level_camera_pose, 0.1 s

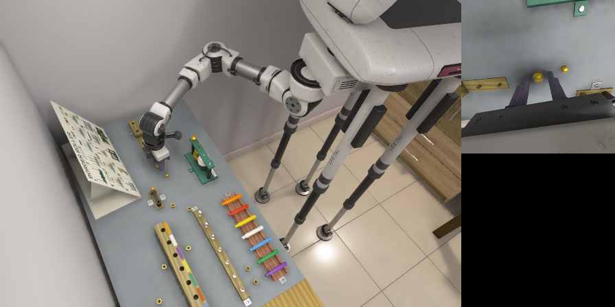R -176 1032 687, 0 100 0, 61 0 -79, 37. Base. Camera 1056, 8 81 59, 100 -10 0
R456758422500600500561500421037 B500500500

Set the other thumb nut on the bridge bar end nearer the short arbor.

R456760422500600500561500421000
